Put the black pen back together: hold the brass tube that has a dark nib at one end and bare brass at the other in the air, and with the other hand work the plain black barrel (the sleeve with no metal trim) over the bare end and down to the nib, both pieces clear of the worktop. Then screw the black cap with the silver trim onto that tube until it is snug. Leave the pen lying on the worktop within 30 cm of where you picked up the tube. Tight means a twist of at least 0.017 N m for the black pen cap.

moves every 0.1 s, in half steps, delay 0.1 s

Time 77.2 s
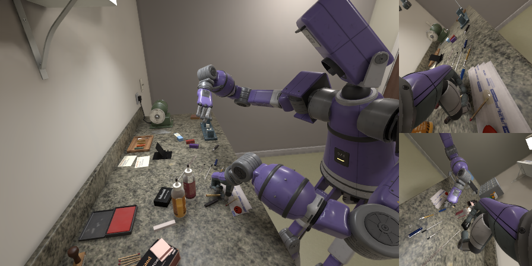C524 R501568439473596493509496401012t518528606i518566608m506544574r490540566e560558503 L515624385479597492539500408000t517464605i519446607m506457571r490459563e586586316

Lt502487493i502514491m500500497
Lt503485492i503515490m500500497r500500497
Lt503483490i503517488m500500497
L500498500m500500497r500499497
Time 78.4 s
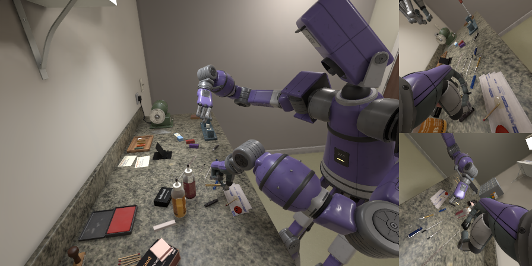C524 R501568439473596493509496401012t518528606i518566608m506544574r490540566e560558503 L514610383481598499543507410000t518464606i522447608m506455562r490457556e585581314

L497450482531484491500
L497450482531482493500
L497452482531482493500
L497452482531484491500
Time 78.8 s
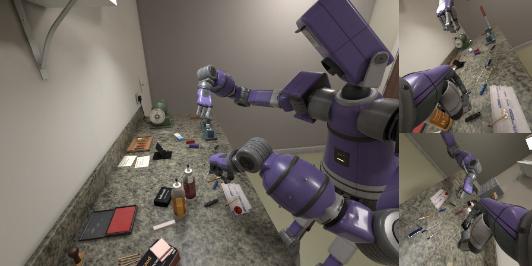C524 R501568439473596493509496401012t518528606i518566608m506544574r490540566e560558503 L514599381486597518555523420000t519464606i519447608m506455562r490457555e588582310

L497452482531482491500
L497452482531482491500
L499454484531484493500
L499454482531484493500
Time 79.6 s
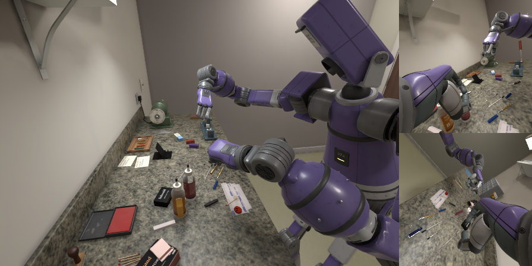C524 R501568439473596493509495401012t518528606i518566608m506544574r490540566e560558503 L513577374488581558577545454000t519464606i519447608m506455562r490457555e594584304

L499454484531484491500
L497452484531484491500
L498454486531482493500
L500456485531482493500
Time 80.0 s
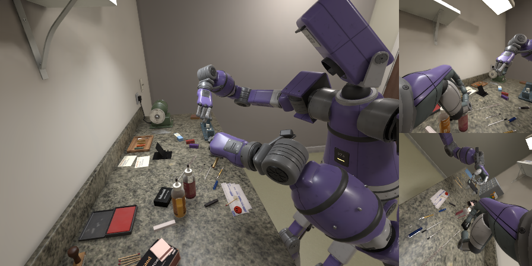C524 R501568439473596493509496401012t518528606i518566608m506544574r490540566e560558503 L513566372484567573584548475000t519464606i519447608m506455562r490457555e597586303

L499454484531482493500
R500504494 L499454484531484491500
R502512479501496502500 L500454485531484491500
R505524455499492504500 L500454485531482493500
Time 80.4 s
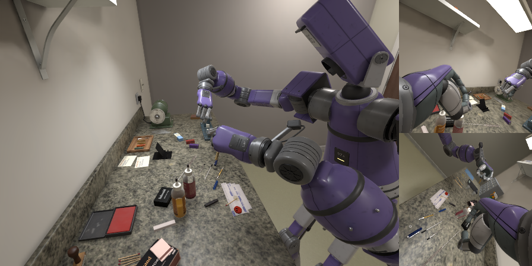C524 R501569438472596493509496401012t518528606i518566608m506544574r490540566e560558503 L512555369478549584589545497000t519464606i519447608m506455562r490457555e599588302

R507538427500486506500 L500454485531482493500
R510546409498484509500 L500456485531482491500
R510550401499482511500 L498456488531482491500
R511552398499482511500 L498454488531484493500
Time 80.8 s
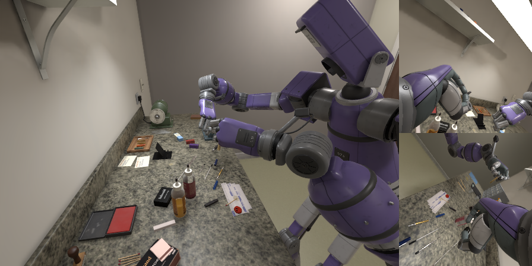C524 R502577422468594490520496402012t518528606i518566608m506544574r490540566e555564498 L512545366468531590591538519000t519464606i519447608m506455562r490457555e600590303

R513554396498482509500 L500454487531484493500
R513554396498480509500 L500454487531482491500t500493497i502508494
R511552398497480511500 L501454489531482491500
R511554398497482511500 L500452487533482492500
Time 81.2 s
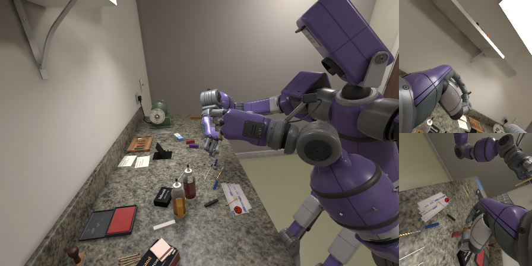C524 R505589399464592484534498406012t518528606i518566608m506544574r490540566e548574485 L511534363458512590589525538000t519464606i521447608m506455562r490457555e598592307

R510552401498482509500 L498454488531482493500t500493497
R505554407498484509500 L499454490531482491500e474500531
R496558426498488507500 L501456489531484491500e474492525
R488562453499492504500 L502462491525486494500e479490515
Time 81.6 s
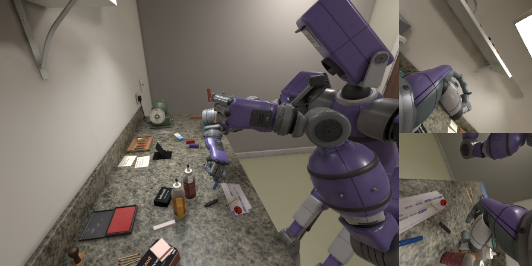C524 R506601378460589479546499411012t518528606i518566608m506544574r490540566e543582470 L511523360447495584584509554000t518464606i522447608m506455562r490457555e593593314

R480564477e503518482 L501474496518490497500e487488504
R476556490 L499484498510494497500e492490500
R480542498 L499492498e496494499
R489524499 L500498500502500499500e500498500
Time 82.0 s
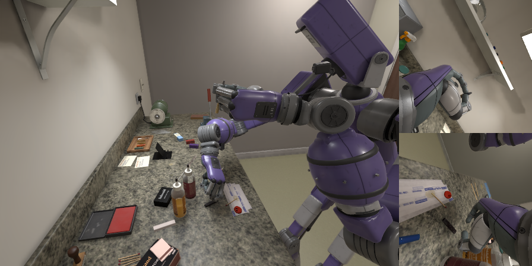C524 R502613373459589478548500412012t518528606i518566608m506544574r490540566e543587464 L511518359441487580580500560000t518464606i522447608m506455562r490457555e590591315

hold
R500502500
L500502500
Lt502493497i499509493
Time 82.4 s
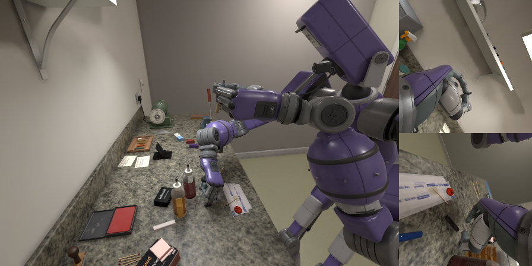C524 R501615373459588477548500412012t518528606i518566608m506544574r490540566e544588464 L511518359441486580580500559000t518464606i522447608m506455562r490457555e590591315

R500502500
R500506500
R502514501
R502522501
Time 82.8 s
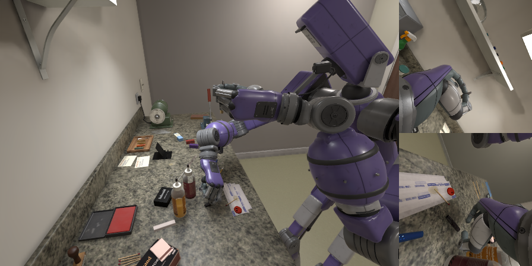C524 R501616373459588477548500412012t518528606i518566608m506544574r490540566e544588464 L511518359441486580580500559000t519464606i520447608m506455562r490457555e590591315

R502528501501500498500 Li500508494
R504528499
R502522499
R500512500500502500500
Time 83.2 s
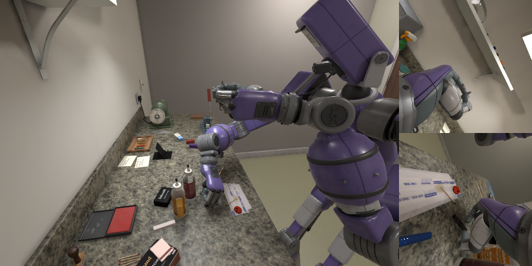C524 R502622373460589478548500412012t518528606i518566608m506544574r490540566e545590464 L511518359441486580580500559000t519464606i519447608m506455562r490457555e590591315

R500508500
hold
hold
hold
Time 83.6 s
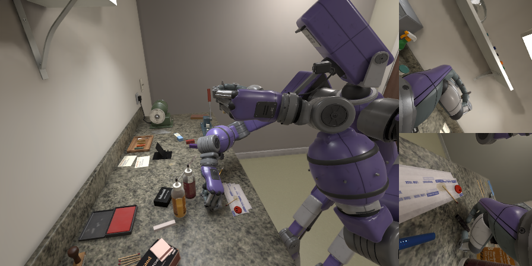C524 R502623373460589478547500412012t518528606i518566608m506544574r490540566e546591464 L511518359441486580580500559000t519464606i519447608m506455562r490457555e590591315

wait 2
R500504500
R500506500
R500508500
R500500500
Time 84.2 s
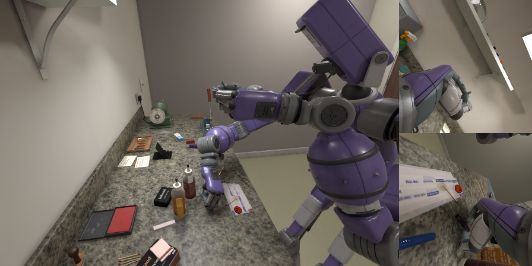C524 R502624373460589478547500412012t518528606i518566608m506544574r490540566e546591464 L511518359441486580580500559000t519464606i519447608m506455562r490457555e590591315

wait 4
Ri499500500
hold
R501500502t500505500i500495500
hold
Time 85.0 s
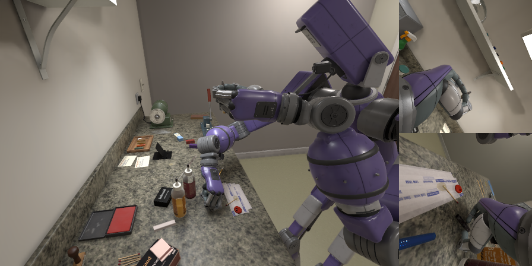C524 R502624373460589478547500412012t518528606i517566608m506544574r490540566e546591464 L511518359441486580580500559000t519464606i519447608m506455562r490457555e590591315

Ri501495500
Ri501495500
Ri501495500
Rt500501500i500495500
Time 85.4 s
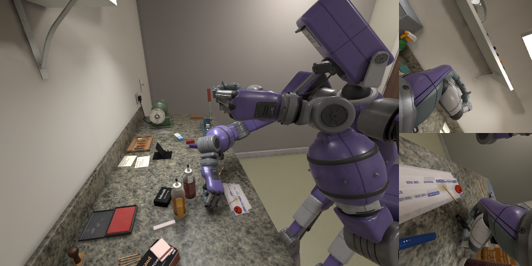C524 R502624373460589478547500412004t518533606i518560608m506543574r490540566e546591464 L511518359441486580580500559000t519464606i519447608m506455562r490457555e590591315

Rt500503500i500495500
Rt500499500i500499500
R499502498t501506497i501494496m500500499r500500499
Rt502512493i503489492m500500497r500500497
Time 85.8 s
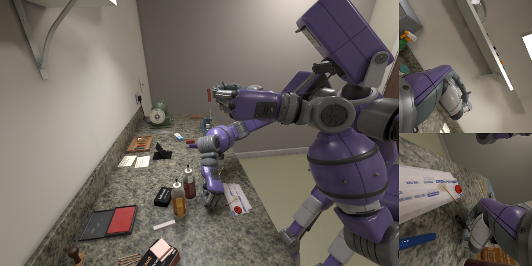C524 R502624373460589478547500412002t517533606i518557608m506543574r490540566e546591464 L511518359441486580580500559000t519464606i519447608m506455562r490457555e590591315

R498502501t502516491i503486490
Rm500500497r500500497
Rt502515492i499485491m500500497r500500497
Rm500500497
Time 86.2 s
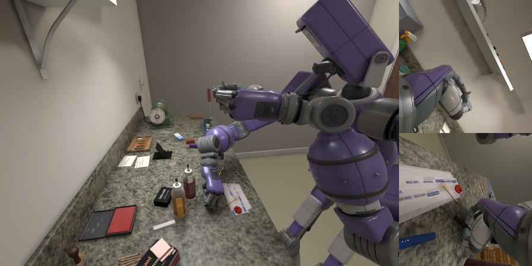C524 R502624373460589478547500412000t516535605i520556607m506544570r490540562e546591464 L511518359441486580580500559000t519464606i519447608m506455562r490457555e590591315

Rm500500497r500500497
Rt503516491m500500497r500501497 Lt500493498
hold
Rm500500497r500501498
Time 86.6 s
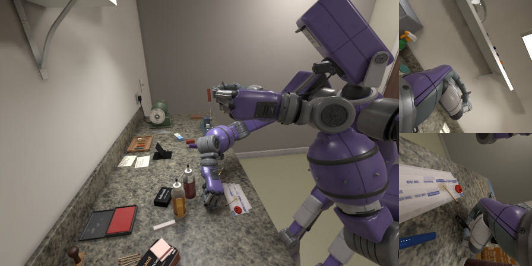C524 R502624373460589478547500412000t517535606i519556608m506544567r490541558e546591464 L511518359441486580580500559000t519464606i519447608m506455562r490457555e590591315

hold
R500496500
R502488499m500501498r500501499
R504474501t503514493i503486492
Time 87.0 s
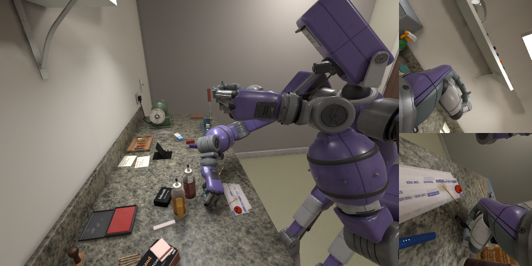C524 R502623373460589479547500412000t517535606i519556608m506544564r490541557e546591464 L511518359441486580580500559000t519464606i519446608m506455562r490457555e590591315

R507458502t503509495i502490494r500501499
R507450502499500498500t501506497i501493496m500501499r500501499
R506448500498502494500t501506497
R503450497496506487500
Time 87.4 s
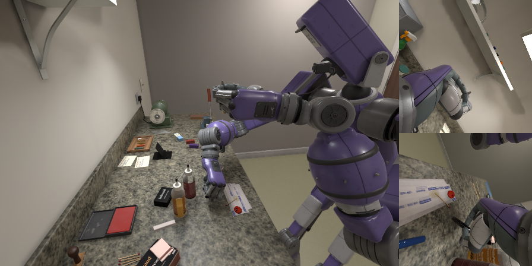C524 R503614373461589478547499412001t518535606i519556608m506545562r490543556e545588465 L511518359441486580580500559000t519464606i519446608m506455562r490457555e590591315

R502456493492512480500
R503462491489516472500
R503466491488518468500 Lt500494497i502509493
R501464489488518466500
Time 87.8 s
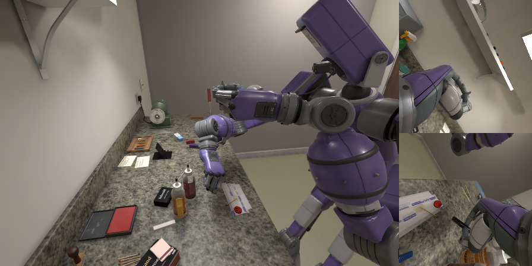C524 R504605372474593476537486408001t518535606i519556608m506545562r490543556e543586463 L511518359441486580580500559000t519464606i519446608m506455562r490457555e590591315

R501464489487518464500
R501468489488518466500
R503468489488518466500
R503466489488520466500
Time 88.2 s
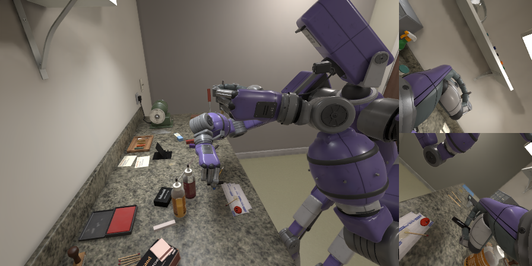C524 R505598369495595469518470406001t518535606i519556608m506545562r490543556e542585461 L511518359441486580580500559000t519464606i520447608m506455562r490457555e590591315

R502466491486520467500
R502468491485518465500
R503470491488518466500
R503468489488518466500
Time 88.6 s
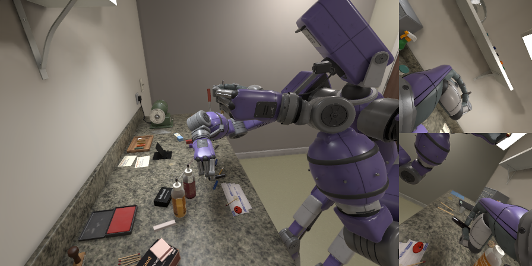C524 R507590367514590459496459409001t518535606i519556608m506545562r490543556e542586460 L511518359441486580580500559000t519464606i520447608m506455562r490457555e590591315

R503468491488518466500
R503470491488518466500
R503468491488520466500
R503468491487520464500
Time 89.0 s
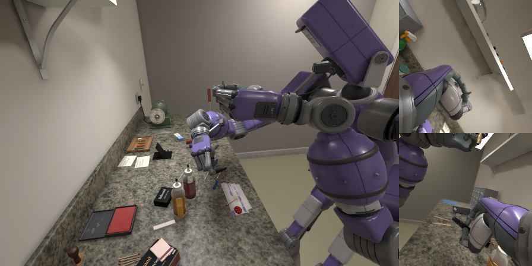C524 R508583364530580448472455415001t518535606i519556608m506545562r490543556e543587460 L511518359441486580580500559000t519464606i520447608m506455562r490457555e590591315

R503470491488518466500e505504509
R505470490486518467500
R505470490488520466500
R505470490488518466500
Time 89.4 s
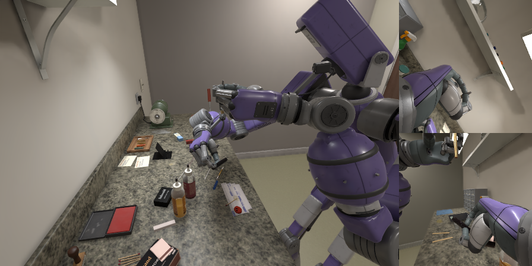C524 R509576362541565436449458425001t518535606i519556608m506545562r490543556e544588461 L511518359441486580580500559000t519464606i520447608m506455562r490457555e590591315

R503470491488518466500
R505470490487518464500t500507497m500500501
R506470492487520464500
R508470491488520466500
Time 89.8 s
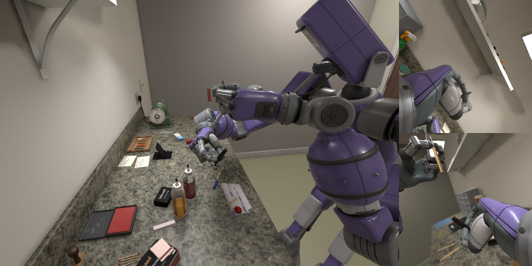C524 R511568359546547425430467437001t518535606i519556608m506545562r490543556e545590463 L511518359441486580580500559000t519464606i520447608m506455562r490457555e590591315

R507470489486518467500
R507470489485518465500
R507470489487520464500
R506466492488518466500
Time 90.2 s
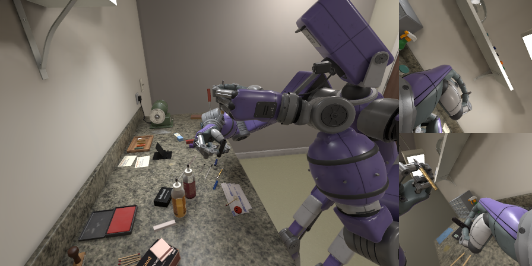C524 R512561357544528415415482450001t518535606i519556608m506545563r490543556e546591464 L511518359441486580580500559000t519464606i520447608m506455562r490457555e590591315

R507460494488518468500
R503460497490514474500
R501470498492510481500
R500482500497506489500
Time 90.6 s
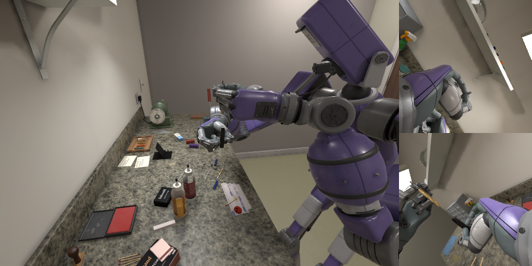C524 R513552355538512408408497462001t518535606i519556608m506545563r490543556e546591464 L511518359441486580580500559000t519464606i520447608m506455562r490457555e590591315

R500494500
hold
R500500500
hold
E510493
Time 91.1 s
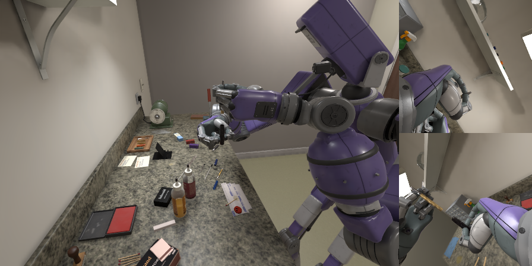C524 R513551355537510407407500463001t518535606i519556608m506545563r490543556e546591463 L511518359441486580580500559000t519464606i520447608m506455562r490457555e590591315

E534477
E568454
E600433
E619420
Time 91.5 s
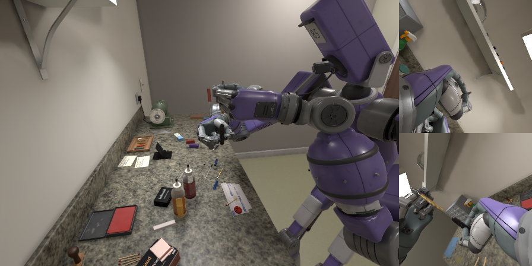C524 R513551355537510408407500463001t518535606i519556608m506545563r490543556e546591463 L511518359441486580580500559000t519464606i520447608m506455562r490457555e590591315

E622418
E607428
E575449
hold
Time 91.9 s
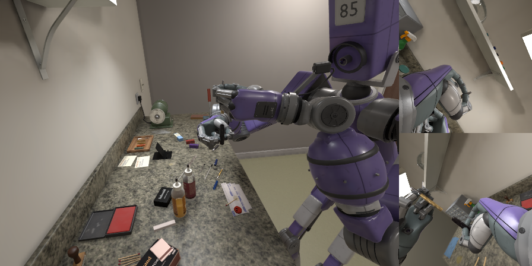C524 R513551355537510408407500463001t518535606i519556608m506545563r490543556e546591463 L511518359441486580580500559000t519464606i520447608m506455562r490457555e590591315

hold
hold
hold
hold
hold
